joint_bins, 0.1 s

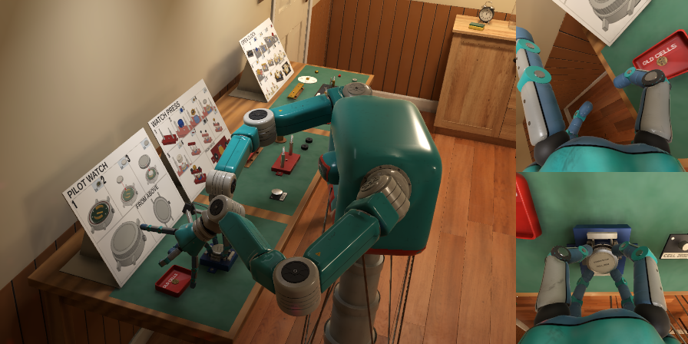R joints 83 2 -78 63 81 -83 -131, 430 85 46, 0 0 -100, -89 -46 1, 41, tips 0 -27 123, 27 0 123, 0 27 123, -27 0 123. L joints 51 61 -52 116 -143 72 -41, 553 272 142, 70 -1 -71, -21 -96 -20, 45, tips 0 29 111, 96 0 109, 0 -29 111, -96 0 108. Torso joints 482. Base. Camera 331 1489 1108, 0 -87 -50, -100 -3 5

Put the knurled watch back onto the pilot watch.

128 128 128 127 128 128 128 52 128 128 128 128 128 128 128 128 128 128 128 128 128 128 128 128 128 128 128 91 128 128 128 128 128 128 128 128 128 128 128 128 128 128 128 128
